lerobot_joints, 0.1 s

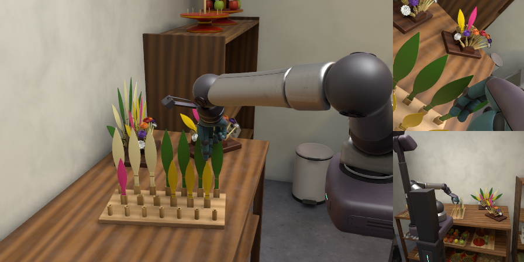R joints -73 60 -86 109 30 55 60, 475 4 189, 0 -1 -100, 20 -98 1, 20, tips 15 30 124, 23 65 126, 6 64 125, -10 40 67, -22 39 60. Torso joints 684. Base. Camera 219 935 619, 27 -89 -35, -96 -29 -1
{"j1.pos": -73.4, "j2.pos": 60.5, "j3.pos": -86.4, "j4.pos": 109.3, "j5.pos": 30.1, "j6.pos": 54.8, "j7.pos": 60.2, "grip.pos": 21, "thumb_x.pos": 15.5, "thumb_y.pos": 29.6, "thumb_z.pos": 124.1, "index_x.pos": 23.4, "index_y.pos": 64.5, "index_z.pos": 125.6, "middle_x.pos": 6.4, "middle_y.pos": 64.5, "middle_z.pos": 125.3, "ring_x.pos": -9.8, "ring_y.pos": 40.1, "ring_z.pos": 66.6, "little_x.pos": -21.6, "little_y.pos": 39.2, "little_z.pos": 60.1, "t1.pos": 683.5, "forward.pos": 0.0, "left.pos": 0.0, "turn_left.pos": 0.0}

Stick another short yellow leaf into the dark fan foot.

{"j1.pos": -73.0, "j2.pos": 60.9, "j3.pos": -85.0, "j4.pos": 109.9, "j5.pos": 31.1, "j6.pos": 53.5, "j7.pos": 60.4, "grip.pos": 21, "thumb_x.pos": 15.7, "thumb_y.pos": 29.9, "thumb_z.pos": 124.3, "index_x.pos": 23.4, "index_y.pos": 64.5, "index_z.pos": 125.6, "middle_x.pos": 6.5, "middle_y.pos": 64.6, "middle_z.pos": 125.3, "ring_x.pos": -9.9, "ring_y.pos": 40.1, "ring_z.pos": 66.8, "little_x.pos": -21.4, "little_y.pos": 39.3, "little_z.pos": 60.2, "t1.pos": 683.5, "forward.pos": 0.0, "left.pos": 0.0, "turn_left.pos": 0.0}
